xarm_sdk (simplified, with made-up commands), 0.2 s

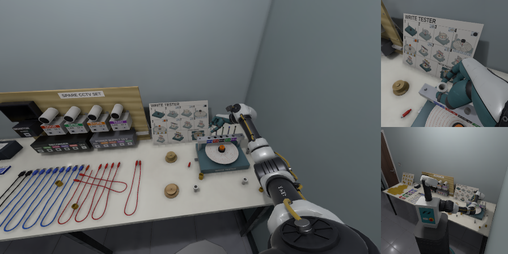R 584 -444 216, 11 61 -79, 98 -18 0, 11, tips 16 29 124, 16 65 125, 6 45 62, -10 43 56, -22 42 50. Base. Camera 71 -45 738, 70 -35 -62, -45 -89 0
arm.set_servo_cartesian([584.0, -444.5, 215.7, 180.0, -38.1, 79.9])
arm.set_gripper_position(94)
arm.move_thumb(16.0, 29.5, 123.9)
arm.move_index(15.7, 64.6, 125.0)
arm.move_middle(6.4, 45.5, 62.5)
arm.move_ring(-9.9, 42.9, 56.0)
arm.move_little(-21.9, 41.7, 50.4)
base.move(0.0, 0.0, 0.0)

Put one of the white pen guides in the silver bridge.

arm.set_servo_cartesian([584.0, -445.3, 210.2, 179.9, -38.1, 79.9])
arm.set_gripper_position(0)
arm.move_thumb(17.2, 40.5, 120.9)
arm.move_index(17.1, 53.7, 122.0)
arm.move_middle(6.4, 45.5, 62.4)
arm.move_ring(-10.0, 43.2, 56.0)
arm.move_little(-21.5, 41.8, 50.3)
base.move(-0.1, 0.1, 0.0)
